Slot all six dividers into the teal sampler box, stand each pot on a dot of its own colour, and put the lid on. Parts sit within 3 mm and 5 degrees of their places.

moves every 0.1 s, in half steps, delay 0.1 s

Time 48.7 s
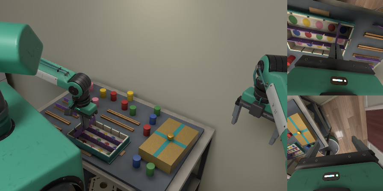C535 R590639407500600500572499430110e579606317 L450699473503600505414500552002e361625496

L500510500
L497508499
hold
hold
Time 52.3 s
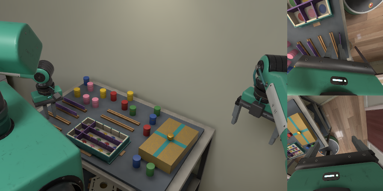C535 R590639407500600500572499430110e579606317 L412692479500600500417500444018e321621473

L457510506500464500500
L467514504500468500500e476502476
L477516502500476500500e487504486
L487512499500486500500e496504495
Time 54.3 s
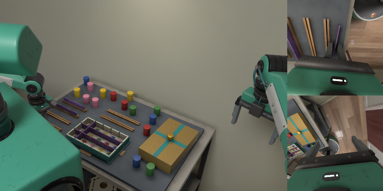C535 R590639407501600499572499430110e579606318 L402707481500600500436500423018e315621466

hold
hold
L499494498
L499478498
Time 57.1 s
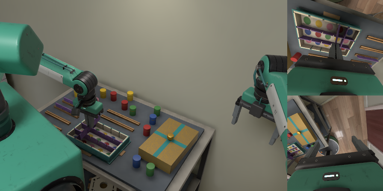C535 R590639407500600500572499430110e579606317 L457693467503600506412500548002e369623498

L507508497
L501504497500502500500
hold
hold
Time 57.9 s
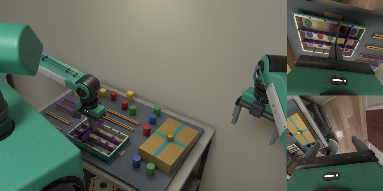C535 R590639407500600500572499430110e579606317 L459697467504600506415500553002e372624499

L497510497500498500500
L498504495
L498504496495500504500
L499508498490500507500
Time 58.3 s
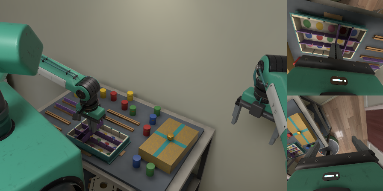C535 R590639407500600500572499430110e579606317 L459699466503600505415500552002e373625499

L498512501490500507500
L497512499495500502500
hold
hold
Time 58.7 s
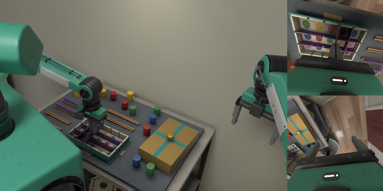C535 R590639407500600500572499430110e579606317 L459701467501600501415500552002e373626499

hold
L497516499
L497528499
L497530499
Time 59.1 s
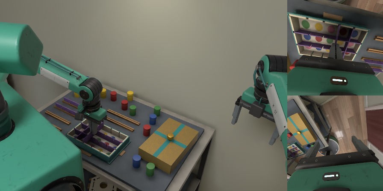C535 R590639407500600500572499430110e579606317 L459703467501600500415500552002e373628499

L497522499
L497516499
L497510499500500500516
L497508499
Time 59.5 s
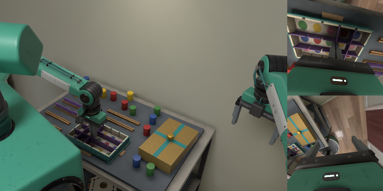C535 R590639407500600500572499430110e579606317 L459706467501600500415500552003e374629499

hold
hold
L499492498e507490501
L499468498
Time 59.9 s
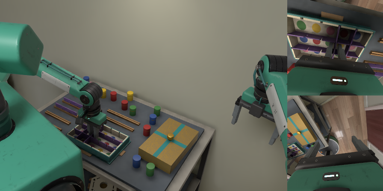C535 R590639407500600499572499430110e579606317 L459707467500600500415500552018e374629499

L498444501500502500500
L486442513500510500500
L476454524500522500500
L468470532500530500500
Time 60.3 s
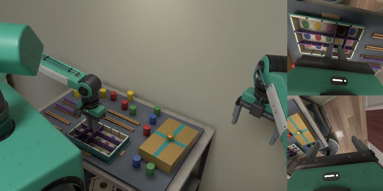C535 R590639407500600500572499430110e579606317 L457697469500600500417500556018e372625498

L467482535500536500500
L467490535500538500500
L467494535500538500500
L467496535500538500500
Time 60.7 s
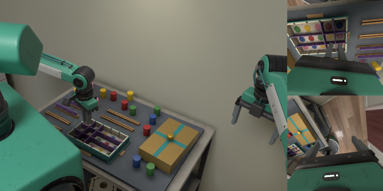C535 R590639407500600500572499430110e579606317 L451694476501600500435500576018e362623496

L467498535500538500500e466492489
L467498535500538500500
L467498535502538499500
L465500535502538499500
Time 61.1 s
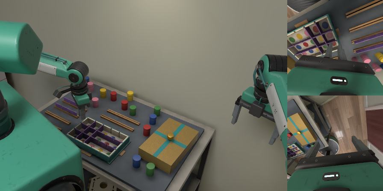C535 R590639407500600500572499430110e579606317 L444694483500600500458500591018e353621493

L465498535501538502500
L467498535501538502500
L467498535500540500500
L467498535500540500500
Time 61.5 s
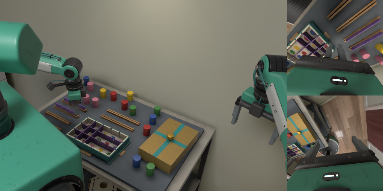C535 R590639407500600500572499430110e579606317 L437694491500600500484500599018e346621490

L467498535500538500500
L467498535502538499500
L467498535502538499500
L467498535500538500500
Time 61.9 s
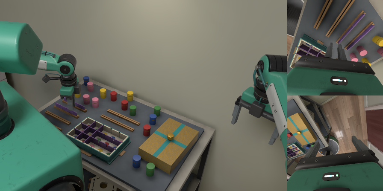C535 R590639407500600500572499430110e579606317 L430694499500600500516500599018e338621486

L467500535500538500500
L467502535500538500500
L469504534502538499500
L473506528502532499500
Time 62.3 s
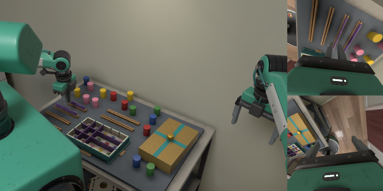C535 R590639407500600500572499430110e579606317 L424694506500600500539500592018e335621484

L478508519501526502500
L487508510501516502500
L495508504
L498504501
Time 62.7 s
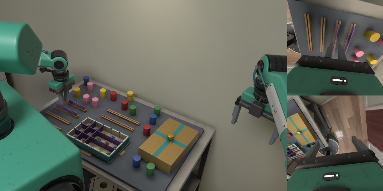C535 R590639407501600499572499430110e579606317 L420696510500600500553500585018e333622482

hold
hold
hold
hold
L503514497
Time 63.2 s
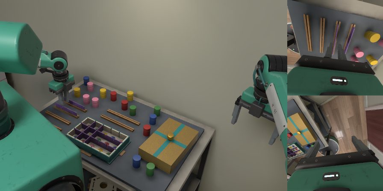C535 R590639407501600499572499430110e579606317 L420697510500600500553500585018e333622482

L504532494
L502542495
L501538497
L499528498e510500508
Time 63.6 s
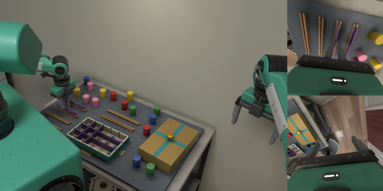C535 R590639407500600499572499430110e579606317 L421704510500600500553500585018e334623483

L499516498e510496507
L499506498
hold
hold
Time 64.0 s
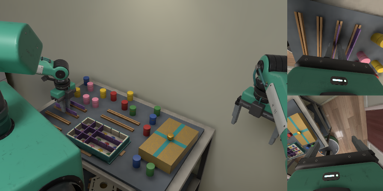C535 R590639407501600500572499430110e579606317 L421707510500600500553500585018e335623484

L499496498500498500482
hold
L499498498500500500500
hold
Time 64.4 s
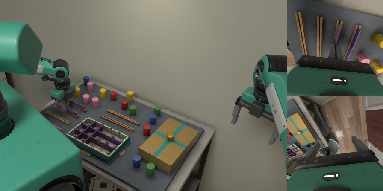C535 R590639407501600499572499430110e579606317 L421707510500600500553500585002e335623484

L499494498
L499476498
L502456495500498500500
L509442487500490500500
L521440478499478498500
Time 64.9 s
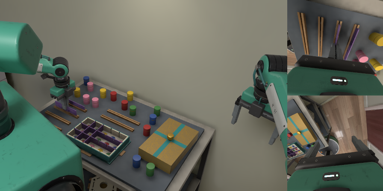C535 R590639407500600499572499430110e579606317 L420703510500600500552500585002e334622483

L529452467499470498500
L536468462499464498500
L538480459499462498500
L539488456499462498500
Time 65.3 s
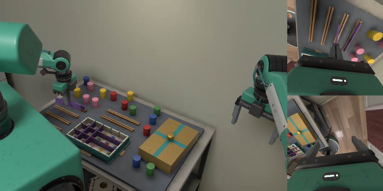C535 R590639407501600499572499430110e579606317 L427693503501600500531499595002e336621485

L541494455499462498500
L541496455499462498500
L541498455499462498500e539496522
L539498456499462498500e540494521
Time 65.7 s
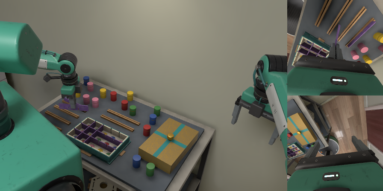C535 R590639407501600499572499430110e579606317 L436692494502600500504500600002e343621488

L539498456499462498500
L539498456499462498500
L539498456501462497500
L539500456501462497500
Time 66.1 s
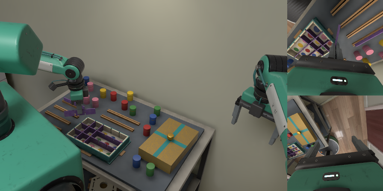C535 R590639407501600499572499430110e579606317 L444692486504600501476500597002e351621492

L541500455500462500500
L541498455500462500500
L539498456501464497500e556498517
L539498456501462497500
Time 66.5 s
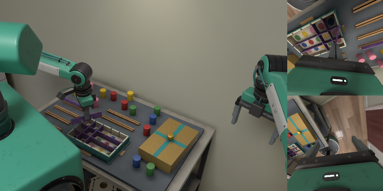C535 R590639407500600499572499430110e579606317 L453692477504600503451500587002e362621496

L540498458501462497500
L540500458502462499500
L537502457502462499500
L537504457501462497500
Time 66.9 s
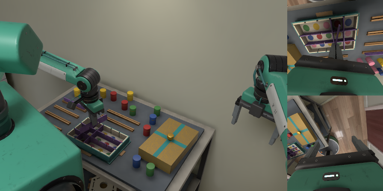C535 R590639407501600499572499430110e579606317 L462692468504600505429500571002e375622499

L532506464499468498500
L523508472500476500500
L512508483500486500500e533502500
L505508491502492499500
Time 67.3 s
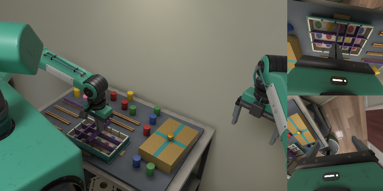C535 R590639407500600500572499430110e579606317 L467694462504600506417500556002e383624500

L501504497
hold
hold
hold
L499506498
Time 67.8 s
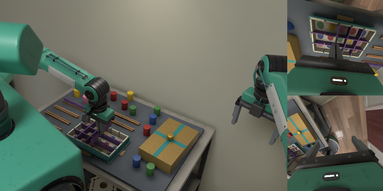C535 R590639407500600500572499430110e579606317 L468695461504600506415500553002e385624500

L499512498
L498516501
L497514499
L497508497
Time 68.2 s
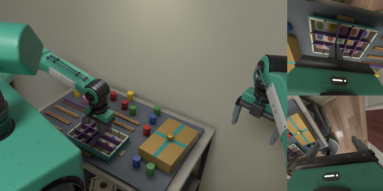C535 R590639407500600500572499430110e579606317 L468698461504600506415500553002e385626500

L496504495498500501500
L497504497495500502500
L499508498489498505500
L499510498490498507500
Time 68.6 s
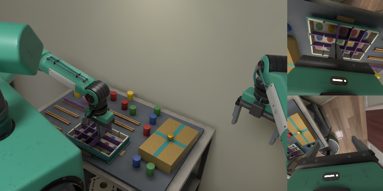C535 R590639407500600500572499430110e579606317 L468699461503600505415500553002e385626500

L500512500
hold
L497504499
hold
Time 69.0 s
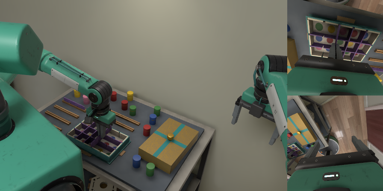C535 R590639407500600500572499430110e579606317 L468701461500600501415500552002e385627500

hold
L497516499
L497530499
L497530499
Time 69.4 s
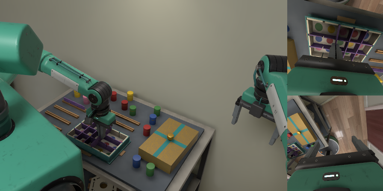C535 R590639407500600500572499430110e579606317 L468703461500600501415500552002e385629500

L497522499
L497516499
L497510499500500500516
hold
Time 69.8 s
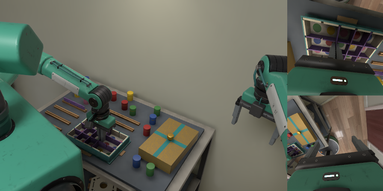C535 R590639407500600500572499430110e579606317 L468706461500600500415500552002e386630500

hold
hold
L499494498
L499470498
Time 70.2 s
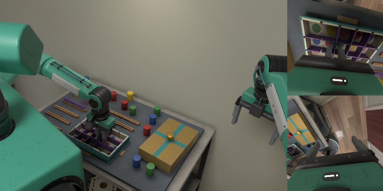C535 R590639407500600500572499430110e579606317 L468707461500600500415500552018e386630500

L496444502500502500500e493468503
L487438519500512500500
L474450536500522500500
L468468545500530500500
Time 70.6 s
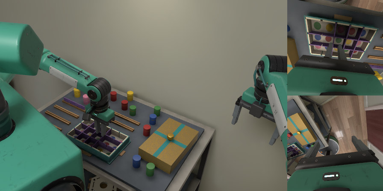C535 R590639407500600500572499430110e579606317 L467697464500600500418500557018e383625500

L464482547500534500500
L465492549500538500500
L465496549500538500500
L465498549500538500500
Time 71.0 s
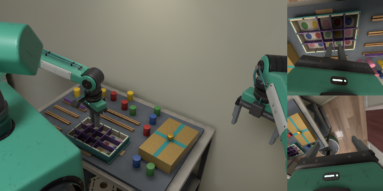C535 R590639407500600500572499430110e579606317 L460694474500600500435500576018e372623499

L465498549500538500500
L467498548500538500500e461490491
L467498548502538499500
L467498548502538499500
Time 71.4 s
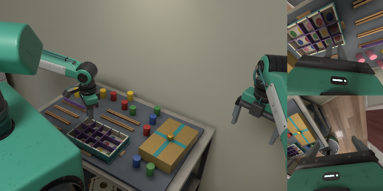C535 R590639407500600500572499430110e579606317 L453694484500600500457500590018e362622496

L465498549501538502500
L467498548501538502500
L467498548502538499500
L467498548502538499500
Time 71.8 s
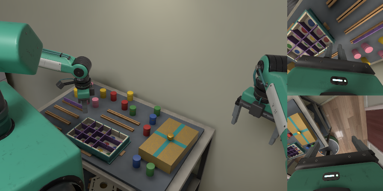C535 R590639407500600500572499430110e579606317 L445694496500600500487500599018e352621493

L465498549500538500500
L467498548500538500500
L467498548500538500500
L467498548502538499500
